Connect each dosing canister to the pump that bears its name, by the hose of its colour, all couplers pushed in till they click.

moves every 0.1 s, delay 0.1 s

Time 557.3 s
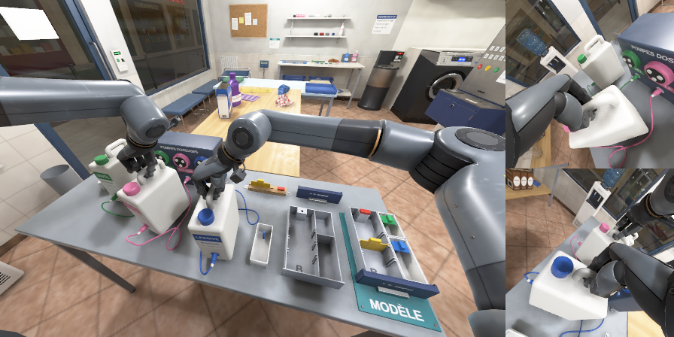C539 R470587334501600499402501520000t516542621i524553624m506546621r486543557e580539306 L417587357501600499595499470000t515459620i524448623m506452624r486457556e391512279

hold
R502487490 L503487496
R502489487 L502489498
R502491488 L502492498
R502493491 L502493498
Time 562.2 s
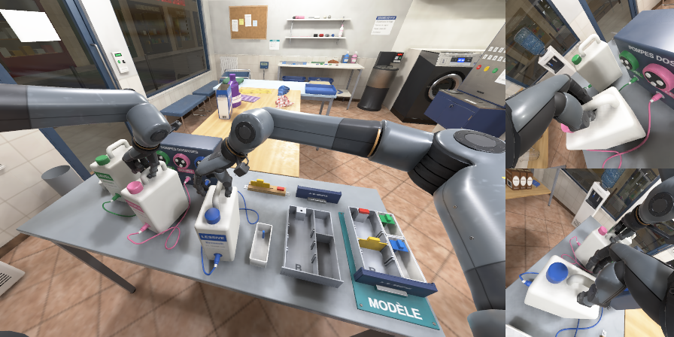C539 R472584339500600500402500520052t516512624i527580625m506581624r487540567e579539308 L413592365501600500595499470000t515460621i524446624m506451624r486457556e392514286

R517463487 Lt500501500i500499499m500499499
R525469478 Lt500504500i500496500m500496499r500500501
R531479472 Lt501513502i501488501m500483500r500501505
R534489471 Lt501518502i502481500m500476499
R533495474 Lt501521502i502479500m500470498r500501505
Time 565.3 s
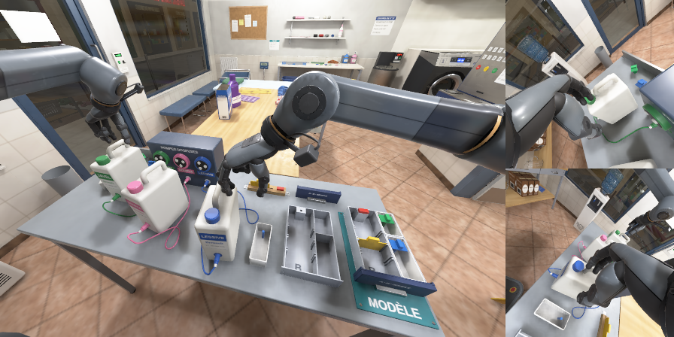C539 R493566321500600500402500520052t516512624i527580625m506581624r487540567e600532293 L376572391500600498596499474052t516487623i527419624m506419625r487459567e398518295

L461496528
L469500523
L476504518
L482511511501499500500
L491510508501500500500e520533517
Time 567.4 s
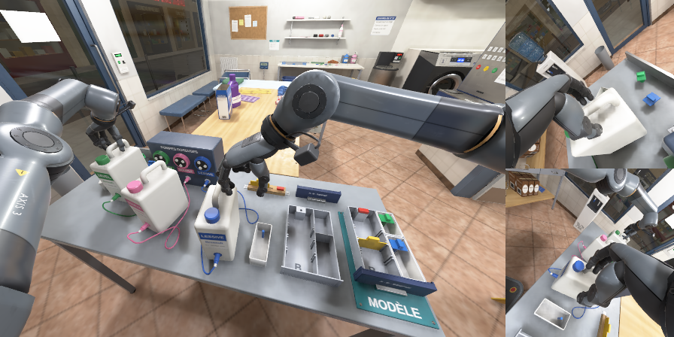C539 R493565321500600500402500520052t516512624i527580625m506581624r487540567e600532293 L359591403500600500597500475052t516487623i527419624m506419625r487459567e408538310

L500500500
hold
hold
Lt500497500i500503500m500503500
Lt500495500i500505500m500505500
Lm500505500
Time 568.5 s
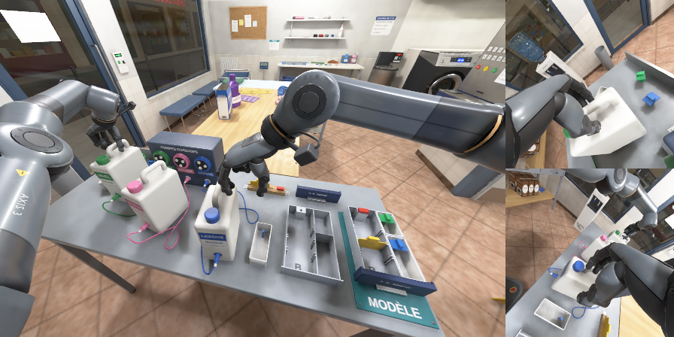C539 R493565321500600500402500520052t516512624i527580625m506581624r487540567e600532293 L359591403500600500597500475036t517480623i526428624m506428625r487459567e408538310

Li500504500m500505500
Lt500496500i500504500m500505500
Lt500496500i500504500m500505500
Lt500496500i500504500m500505500
Lt500496500i500504500m500505500
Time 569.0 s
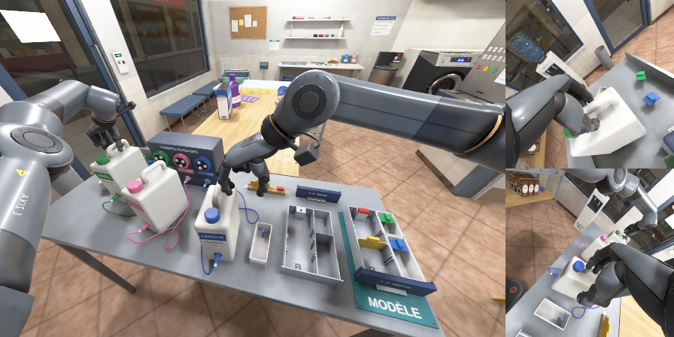C539 R493565321500600500402500520052t516512624i527580625m506581624r487540567e600532293 L359591403500600500597500475025t517476623i525433624m506435625r487459567e408538310

Lt500496500i500504500m500505500
Lt500496500i500504500m500505500
Lt500496500i500504500m500505500
Lt500496500i500504500m500505500
Lt500496500i500505500m500505500
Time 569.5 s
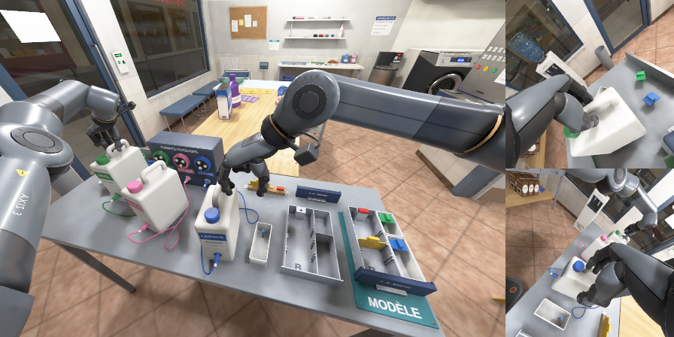C539 R493565321500600500402500520052t516512624i527580625m506581624r487540567e600532293 L359591403500600500597500475012t517470623i525439625m506443625r487459567e408538310

Lt500496500i500505500m500500499
Lt500496500i500505500m500499499
Lt500496500i500500499
Lt501493498i500505498m500504498
Lt503475489i499515494m500514493r500500498
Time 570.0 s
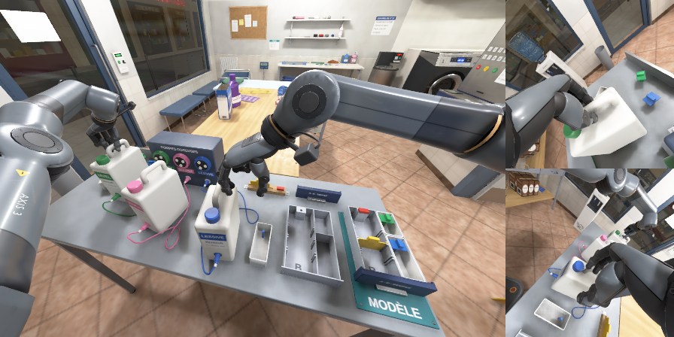C539 R493565321500600500402500520052t516512624i527580625m506581624r487540567e600532293 L359591403500600500597500475005t517465624i524443625m506444624r487459567e408538310

Lt506461478i498524489m500521488r500500497
Lt507458473i498526486m500522486
Lt508461475i498525487m500518488r500500497
Lm500517489r500500497
Li498523488
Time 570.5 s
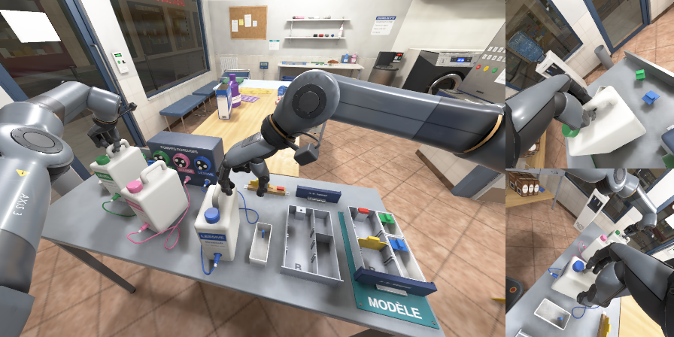C539 R493565321500600500402500520052t516512624i527580625m506581624r487540567e600532293 L360592403500600500597500475000t516459621i524447623m506450622r487459563e408538310

Lr500500497
L498494500
L498490499
L498486497r500499498
L499483493
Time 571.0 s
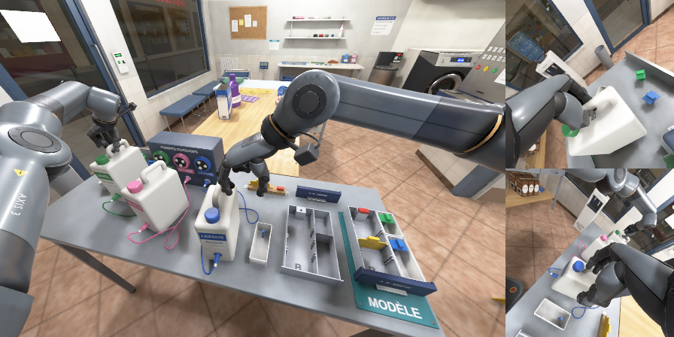C539 R493566321500600500402500520052t516512624i527580625m506581624r487540567e600532293 L360591402500600499597500475000t516459621i524446624m506450622r487459559e407536309

L501480488
L504479482t508461475i498523488m500518488r500499498e485476483
L509479479e482479480
L514481479e483482480
L518484482e488486484
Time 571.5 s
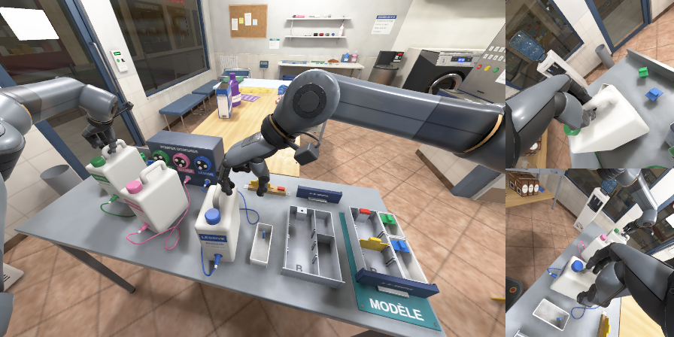C539 R493566321500600500402500520052t516512624i527580625m506581624r487540567e601532292 L361590396500600499597500475000t516459621i524446624m506449623r486458557e402528301

L520479486e492489489
L519480488e496489492
L516483491e498492495
L512487492e500496500
L507488497e502499503
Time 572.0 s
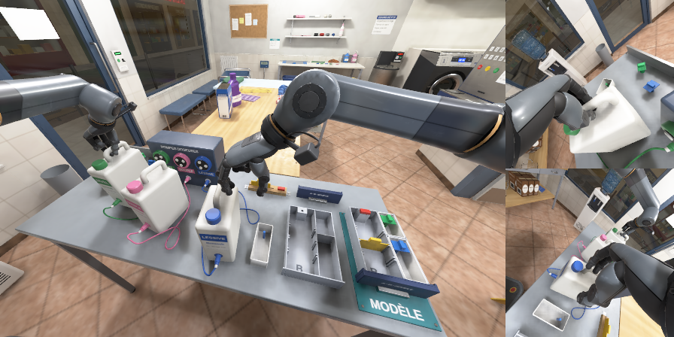C539 R493566321500600500402500520052t516512624i527580625m506581624r487540567e601532292 L369589390500600500597500475000t515459621i524446623m506449624r486458556e397523294

L502492501e504502507
L499495503e505504509
L498497503e505506510
Le503503506
hold
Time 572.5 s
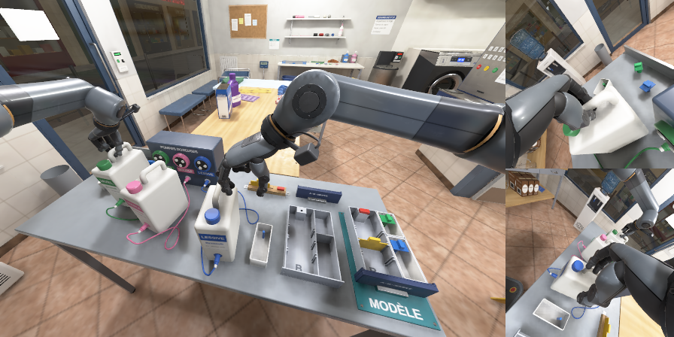C539 R493566321500600500402500520052t516512624i527580625m506581624r487540567e601532292 L368591393501600500597499475000t516459621i524446623m506450623r486458556e398525297

L500490495
hold
L501500496t506469483i499518492m500514491
L502500499t502489496i499506498m500505497
L500499500t500501500i500499500m500499500
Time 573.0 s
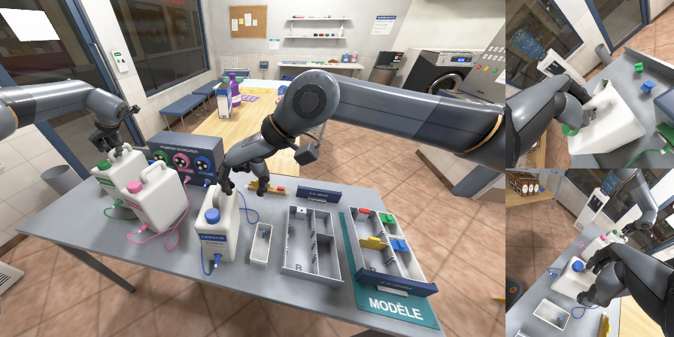C539 R493566321500600500402500520052t516512624i527580625m506581624r487540567e601532292 L368592394500600500597500475000t516459621i524446623m506451622r486458556e398526298

L499499501t500501500m500499500
Lt500501500i500499500m500498500
Lt500500499i500498500m500498500
Lt501503499i501494500m500493500r500501502
Lt502511500i501488500m500483500r500501505
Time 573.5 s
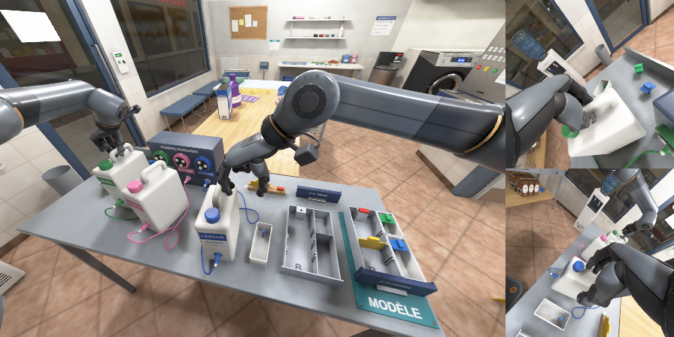C539 R493566321500600500402500520052t516512624i527580625m506581624r487540567e600532293 L368591395500600501597500475003t515465622i524444624m506447624r486458556e399527300

Lt502520501i502483501m500476500r500500506
Lt501522501i502481501m500479501r500501506
Lt500516501i501485501m500485501r500501505
Lt500508501i501491500r500501504
Lm500497500
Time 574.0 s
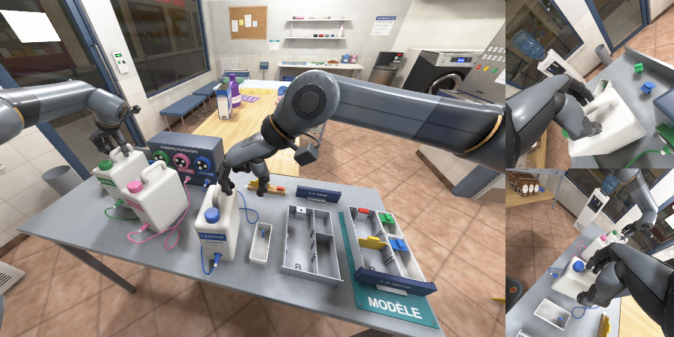C539 R493565321500600500402500520052t516512624i527580625m506581624r487540567e600532293 L367591395500600500597500475050t517487623i526421625m506420624r487459564e399527300

hold
L501496499
L500488499
L500477500
L500467500
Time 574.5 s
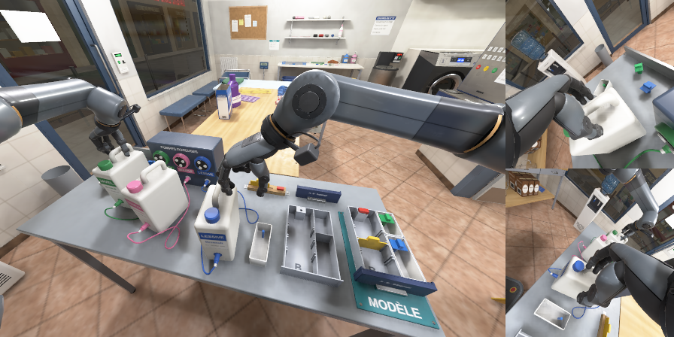C539 R493565321500600500402500520052t516512624i527580625m506581624r487540567e600532293 L368589394500600500597500475056t517490624i527417625m506417624r487460566e398526300

L500462496
L499461490
L497465480
L496472467
L495481456
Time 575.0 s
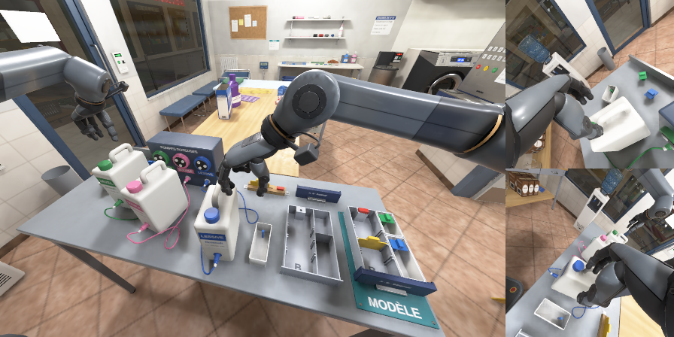C539 R493565321500600500402500520052t516512624i527580625m506581624r487540567e600532293 L367569388500600500597500475056t517490624i527417625m506417624r487460566e394517290

L494489450
L494495449
L495499450
L496500456
L497500467
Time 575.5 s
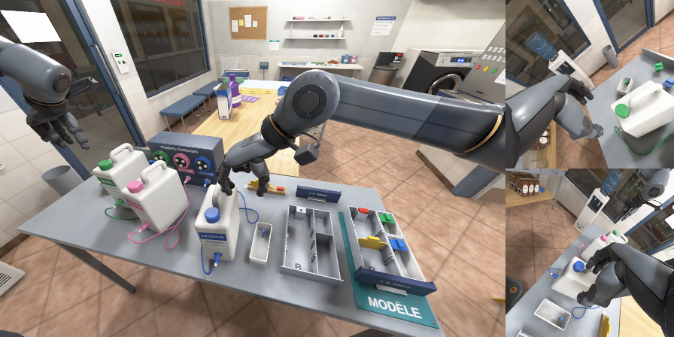C539 R493565321500600500402500520052t516512624i527580625m506581624r487540567e600532294 L364564365500600501597500475056t517490624i527417625m506417624r487460566e381518269

L498501479
L499500491
hold
hold
hold
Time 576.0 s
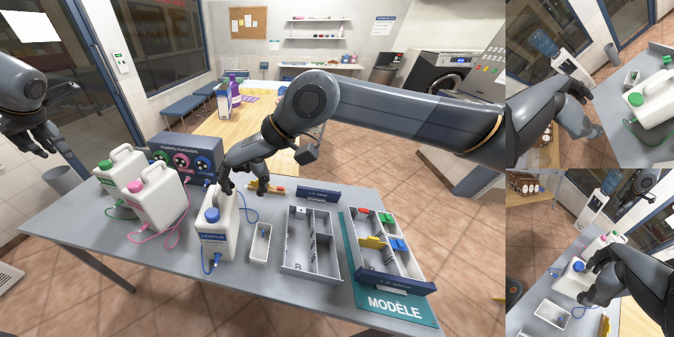C539 R493565321500600500402500520052t516512624i527580625m506581624r487540567e600532293 L363564354500600500597500475056t517490624i527417625m506417624r487460566e377523259

hold
hold
L499501499
hold
hold
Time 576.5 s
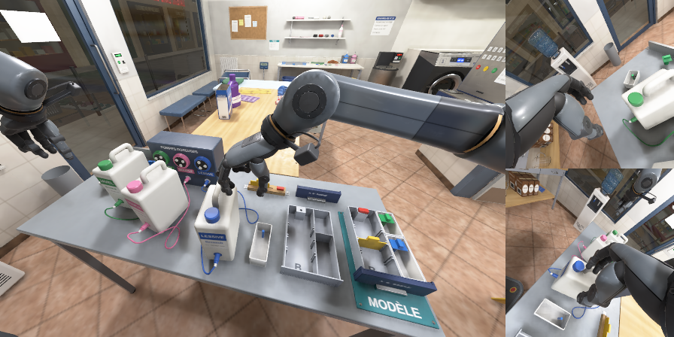C539 R493565321500600500402500520052t516512624i527580625m506581624r487540567e600532293 L363565354500600500597500475056t517490624i527417625m506417624r487460566e377523259

hold
hold
hold
hold
hold
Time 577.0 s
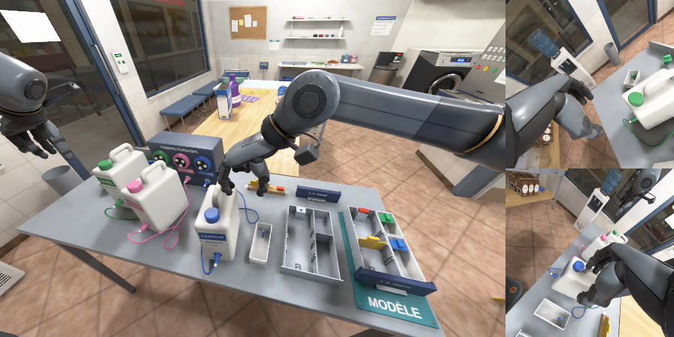C539 R493565321500600500402500520052t516512624i527580625m506581624r487540567e600532293 L363565354500600500597500475056t517490624i527417625m506417624r487460566e377523259

hold
hold
hold
hold
hold
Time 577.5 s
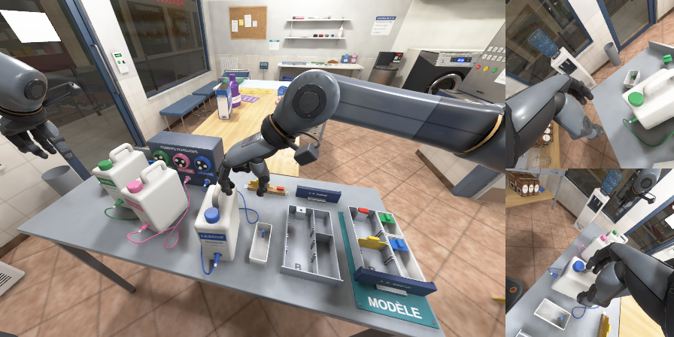C539 R493565321500600500402500520052t516512624i527580625m506581624r487540567e600532293 L363565354500600500597500475056t517490624i527417625m506417624r487460566e377523259

done
